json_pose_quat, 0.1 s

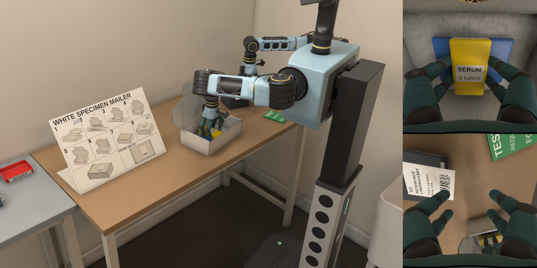R 482 -250 153, 0 0 -100, -94 34 0, 59, tips 19 -38 131, 19 37 131, -19 38 131, -19 -38 131. L 483 42 39, -1 0 -100, 1 100 0, 50, tips 18 33 131, 19 -33 131, -19 -34 131, -19 33 131. Base. Camera -428 1284 991, 52 -67 -53, -78 -62 1
{"right": {"position": [0.482, -0.250, 0.153], "rotation": [0.002, 0.574, -0.819, 0.000], "gripper": 0.059, "thumb": [0.019, -0.038, 0.131], "index": [0.019, 0.037, 0.131], "middle": [-0.019, 0.038, 0.131], "ring": [-0.019, -0.038, 0.131]}, "left": {"position": [0.483, 0.042, 0.039], "rotation": [0.003, -0.006, -1.000, 0.002], "gripper": 0.050, "thumb": [0.018, 0.033, 0.131], "index": [0.019, -0.033, 0.131], "middle": [-0.019, -0.034, 0.131], "ring": [-0.019, 0.033, 0.131]}, "base": [0.000, 0.000, 0.000]}

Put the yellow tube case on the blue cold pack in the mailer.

{"right": {"position": [0.470, -0.256, 0.146], "rotation": [0.002, 0.534, -0.845, -0.001], "gripper": 0.084, "thumb": [0.019, -0.055, 0.131], "index": [0.019, 0.055, 0.131], "middle": [-0.019, 0.055, 0.131], "ring": [-0.019, -0.055, 0.131]}, "left": {"position": [0.483, 0.042, 0.040], "gripper": 0.035, "thumb": [0.018, 0.029, 0.130], "index": [0.019, -0.028, 0.130], "middle": [-0.019, -0.028, 0.130], "ring": [-0.019, 0.027, 0.130]}}
